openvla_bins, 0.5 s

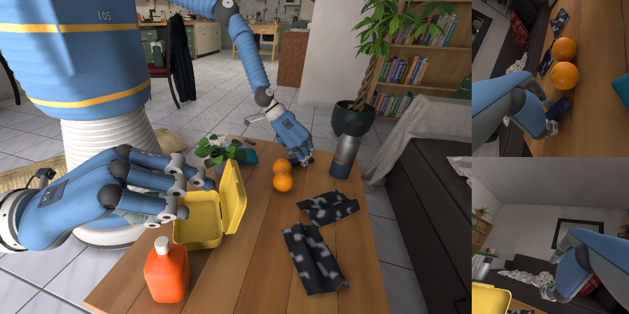R -84 72 393, 82 28 50, 55 -63 -55, 43, tips 26 27 198, 26 123 200, 11 70 120, -18 65 106. L 279 8 993, 43 62 65, -45 -48 75, 20, tips 27 -44 198, 27 -111 200, 11 -70 120, -19 -65 106. Camera 971, 2 -85 -53

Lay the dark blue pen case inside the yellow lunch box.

128 128 128 128 128 128 72 128 128 128 128 128 128 128 128 128 128 128 128 127 125 126 128 128 128 2 129 116 125 129 140 125 129 129 124 128 128 124
